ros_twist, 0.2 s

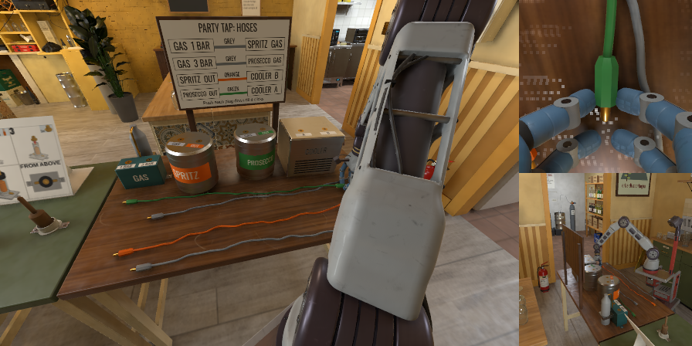R 589 -498 16, 0 -1 -100, 87 -50 0, 13, tips 18 -14 146, 18 15 146, -18 12 146, -18 -12 145. Base. Head -35 38. Camera 299 141 547, 65 -45 -62, -57 -82 0

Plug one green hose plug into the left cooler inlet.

twist: {linear: {x: -0.048, y: 0.031, z: 0.012}, angular: {x: 0.00, y: 0.00, z: 0.00}}
gripper: {position: 0.000}
thumb: {thumb_x: 0.000, thumb_y: 0.029, thumb_z: -0.020}
index: {index_x: 0.000, index_y: -0.042, index_z: -0.025}
middle: {middle_x: 0.000, middle_y: -0.044, middle_z: -0.029}
ring: {ring_x: 0.000, ring_y: 0.039, ring_z: -0.029}
cmd_vel: {linear: {x: 0.000, y: 0.000}, angular: {z: 0.00}}
head: {pan: 0.00, tilt: 0.00}
